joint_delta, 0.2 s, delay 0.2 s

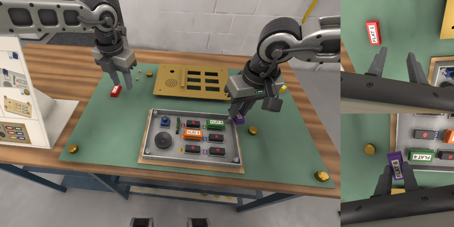R joints 102 50 -112 117 -89 75 55, 387 -191 90, 0 0 -100, -19 98 0, 21. L joints 98 31 -111 83 -81 74 27, 508 157 85, 0 0 -100, -39 -92 0, 39. Torso joints 424. Base. Head 0 53. Camera 114 0 448, 60 0 -80, 0 -100 0

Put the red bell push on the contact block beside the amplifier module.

R510471495602483493226479 L474508492399507492539500 T499 B500500500
